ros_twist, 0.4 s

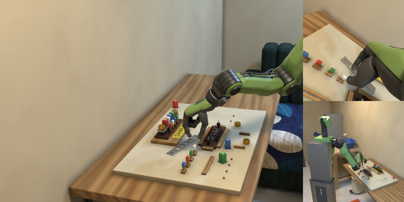R 460 -393 915, 2 -4 -100, 66 -75 4, 10, tips 15 29 124, 15 64 125, 6 44 74, -10 40 66. Base. Camera 1135 640 1491, -42 -84 -34, -89 46 -5

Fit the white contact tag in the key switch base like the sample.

twist: {linear: {x: 0.001, y: -0.001, z: -0.086}, angular: {x: 0.08, y: 0.05, z: -0.04}}
gripper: {position: 0.011}
thumb: {thumb_x: 0.000, thumb_y: 0.000, thumb_z: 0.000}
index: {index_x: 0.000, index_y: 0.000, index_z: 0.000}
middle: {middle_x: 0.000, middle_y: 0.000, middle_z: 0.000}
ring: {ring_x: 0.000, ring_y: 0.000, ring_z: 0.000}
cmd_vel: {linear: {x: 0.000, y: 0.000}, angular: {z: 0.000}}
